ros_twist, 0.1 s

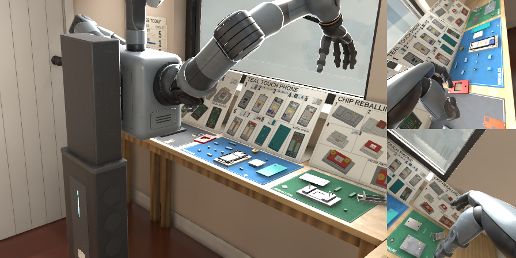R 466 -421 437, 1 0 -100, 100 0 1, 96, tips 17 -13 122, 29 106 123, 6 107 125, -18 107 121. L 475 256 130, 1 0 -100, -69 72 -1, 10, tips 17 -26 107, 25 -63 108, 6 -44 74, -13 -40 66. Base. Camera -720 -1128 667, 63 70 -32, 75 -66 3

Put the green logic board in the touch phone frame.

right_twist: {linear: {x: 0.000, y: 0.000, z: 0.000}, angular: {x: 0.00, y: 0.00, z: 0.00}}
right_gripper: {position: 0.096}
right_thumb: {thumb_x: 0.000, thumb_y: 0.000, thumb_z: 0.000}
right_index: {index_x: 0.000, index_y: 0.000, index_z: 0.000}
right_middle: {middle_x: 0.000, middle_y: 0.000, middle_z: 0.000}
right_ring: {ring_x: 0.000, ring_y: 0.000, ring_z: 0.000}
left_twist: {linear: {x: -0.007, y: 0.271, z: 0.000}, angular: {x: -0.03, y: -0.03, z: 0.68}}
left_gripper: {position: 0.003}
left_thumb: {thumb_x: 0.005, thumb_y: -0.048, thumb_z: -0.020}
left_index: {index_x: -0.006, index_y: 0.061, index_z: -0.028}
left_middle: {middle_x: 0.000, middle_y: 0.001, middle_z: -0.020}
left_ring: {ring_x: 0.000, ring_y: -0.001, ring_z: -0.012}
cmd_vel: {linear: {x: 0.000, y: 0.000}, angular: {z: 0.00}}
